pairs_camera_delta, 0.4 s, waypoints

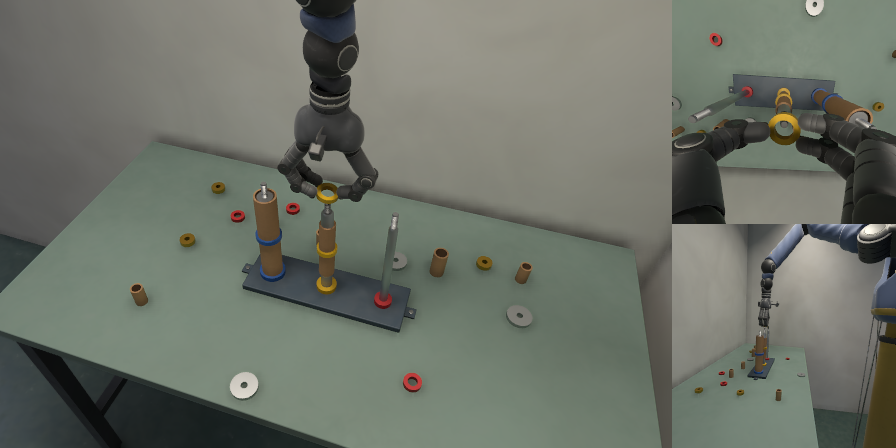R -14 -55 867, -3 70 71, -95 -23 20, 30, tips 0 -28 159, 15 25 160, -15 25 160. Base. Camera 859, 2 -71 -71

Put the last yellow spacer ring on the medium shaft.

position x=+0 y=+12 z=+13 rotation rx=-5.6 ry=+4.0 rz=-4.1 grip=-14 thumb thumb_x=+0 thumb_y=+5 thumb_z=-2 index index_x=+0 index_y=-3 index_z=-1 middle middle_x=+0 middle_y=-2 middle_z=-1 | base forward=+0 left=+0 turn_left=+0.0
